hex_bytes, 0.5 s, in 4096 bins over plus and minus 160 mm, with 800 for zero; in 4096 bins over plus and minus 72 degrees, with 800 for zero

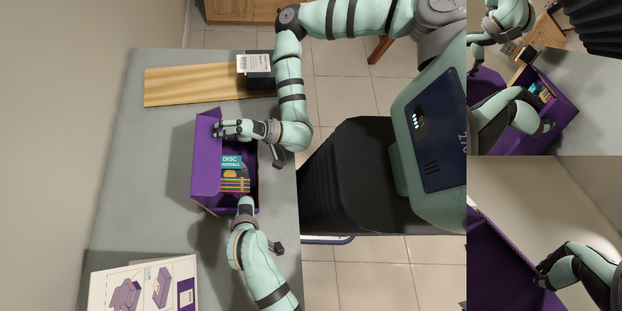R -35 523 240, -92 39 2, -39 -92 1, 9, tips 13 29 105, 18 49 107, 3 51 108. L 33 675 74, -7 100 0, -2 0 -100, 5, tips 13 -30 104, 18 -47 105, 3 -48 105. Base. Camera 1533, 0 94 33, 100 0 0

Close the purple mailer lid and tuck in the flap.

7FE8E274E80D8017FD9338017118067FA90F7CC8008D07ED800800800800800800FFF800800800800800800800800800800800800
